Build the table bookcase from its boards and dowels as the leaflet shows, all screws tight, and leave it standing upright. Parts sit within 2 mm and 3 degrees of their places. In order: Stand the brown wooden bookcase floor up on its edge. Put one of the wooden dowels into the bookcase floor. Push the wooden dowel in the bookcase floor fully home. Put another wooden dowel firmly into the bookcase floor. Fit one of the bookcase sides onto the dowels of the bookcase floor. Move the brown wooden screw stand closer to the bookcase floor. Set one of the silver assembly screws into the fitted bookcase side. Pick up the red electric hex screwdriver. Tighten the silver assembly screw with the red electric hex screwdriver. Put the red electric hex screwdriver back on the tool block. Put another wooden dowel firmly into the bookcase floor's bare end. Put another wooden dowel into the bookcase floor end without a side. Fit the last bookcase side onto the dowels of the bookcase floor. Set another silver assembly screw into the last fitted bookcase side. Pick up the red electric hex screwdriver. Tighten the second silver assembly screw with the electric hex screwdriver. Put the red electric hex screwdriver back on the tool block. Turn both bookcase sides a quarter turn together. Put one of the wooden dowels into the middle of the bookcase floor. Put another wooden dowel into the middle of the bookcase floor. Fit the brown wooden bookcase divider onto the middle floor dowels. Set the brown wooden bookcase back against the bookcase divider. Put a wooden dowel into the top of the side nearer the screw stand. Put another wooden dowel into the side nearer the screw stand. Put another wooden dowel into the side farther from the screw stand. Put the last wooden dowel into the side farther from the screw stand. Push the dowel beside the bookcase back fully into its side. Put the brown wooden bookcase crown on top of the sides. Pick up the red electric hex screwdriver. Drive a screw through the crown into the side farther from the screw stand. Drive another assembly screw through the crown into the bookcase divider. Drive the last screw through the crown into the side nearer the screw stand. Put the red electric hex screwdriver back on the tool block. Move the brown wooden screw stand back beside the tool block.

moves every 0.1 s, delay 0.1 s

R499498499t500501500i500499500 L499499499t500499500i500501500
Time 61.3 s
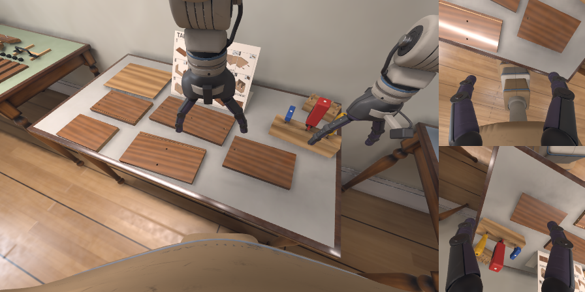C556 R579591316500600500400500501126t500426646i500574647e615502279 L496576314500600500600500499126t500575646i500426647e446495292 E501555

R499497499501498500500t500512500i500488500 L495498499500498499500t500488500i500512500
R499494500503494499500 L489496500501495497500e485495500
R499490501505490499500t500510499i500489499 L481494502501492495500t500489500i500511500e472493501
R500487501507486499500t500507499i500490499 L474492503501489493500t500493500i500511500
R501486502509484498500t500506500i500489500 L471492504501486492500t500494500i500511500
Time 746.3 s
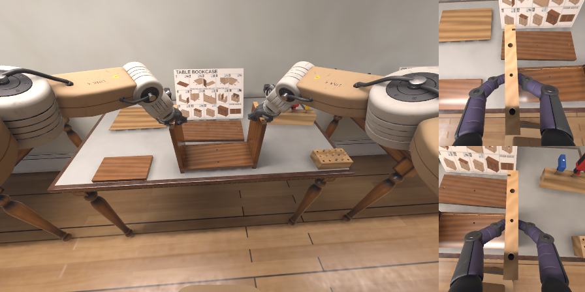C545 R541604396495577564600500507011t500485645i500512646e569535303 L456605389494577564600500508010t500514645i500487646e427534302 E500544

Rt500498500i500501500 Lt500502500i500499500
Rt500497500i500503500 Lt500503500i500497500
Rt500493499i500509499 Lt500507499i500492499
Rt500486499i500516499 Lt500513500i500485500
R500499497t500488500i500513500 Li500488500
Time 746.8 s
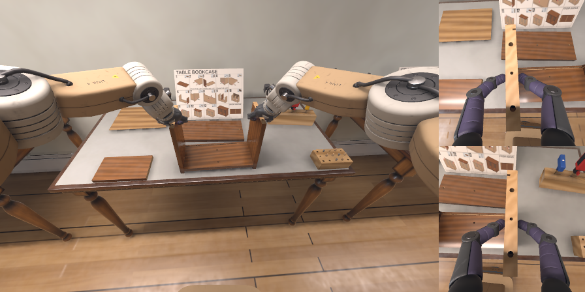C545 R541604396495577564600500507028t500476645i500521646e569535304 L456604389494576564600500508027t500523646i500479646e427534303 E500544

Rt500495500i500507500 Lt500506500i500493500
Rt500501501 Lt500501500i500498500
hold
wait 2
R501497496 L500497497
R501494494 L500494495
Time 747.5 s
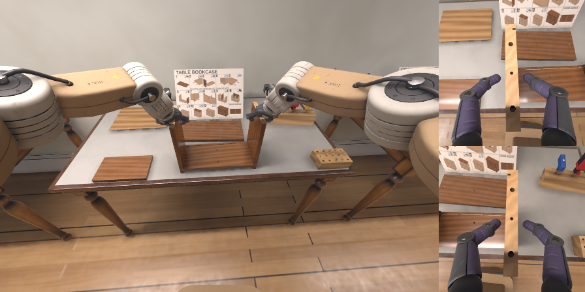C545 R541604396495577564600500507040t500472646i500528646e569535303 L456604389494577564600500508040t500529646i500472646e427534303 E500544

R502490491501500500500 L501490491
R502486487 L501486487
R501482483 L501482484
R502478481 L501478481
R502476479 L501476480
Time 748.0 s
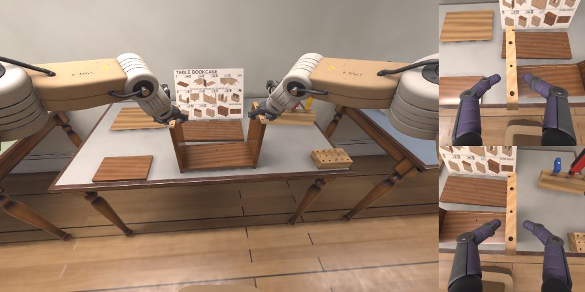C545 R542597390495576565600500507040t500472646i500528646e578528302 L456597383495576565600500508040t500529646i500472646e422528302 E500544

R502476479 L501476479
R501478481 L502478481
R501482485 L501482485
R501488490 L500488490
R501494495 L500494495
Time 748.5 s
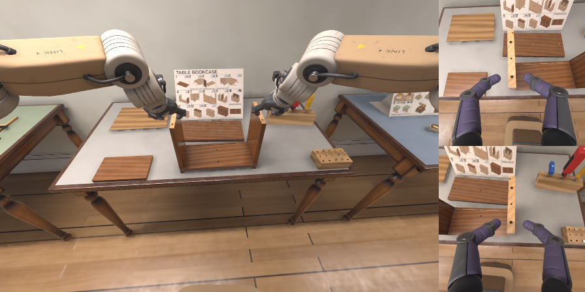C545 R542587382495576565600500507040t500472646i500528646e584520300 L457587375495576564600500508040t500529646i500472646e418522300 E500544

R500497497
L500498498
hold
hold
hold
hold
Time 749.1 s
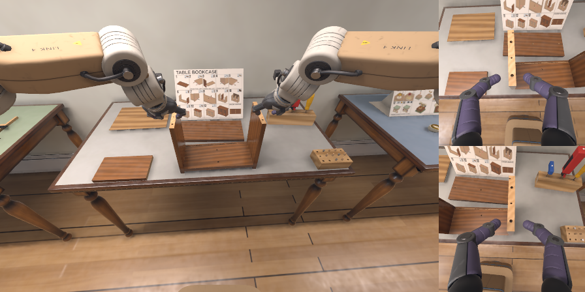C545 R542587382495576564600500507040t500472646i500528646e584519299 L457587375494577564600500508040t500529646i500472646e418521300 E500544

hold
hold
R499499499
L499499498
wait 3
B501501500
B505506502
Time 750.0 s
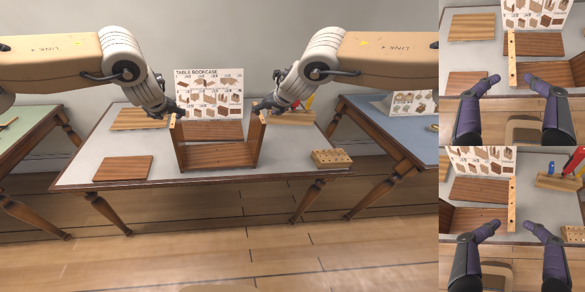C545 R542587382495576564600500507040t500472646i500528646e583520300 L457587375494577564600500508040t500529646i500472646e418521300 E500544

L500499499 B512515506
B520523509
B526530512
B530536514
B534541515
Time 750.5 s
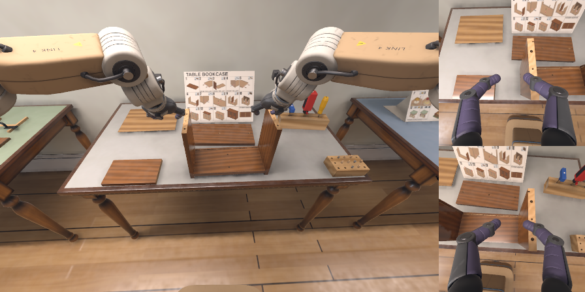C545 R541587382495576564600500507040t500472646i500528646e582520300 L456587375494577564600500508040t500529646i500472646e418522300 E500544

B536543516
B535543517
B534541516
B533539515
B528533513
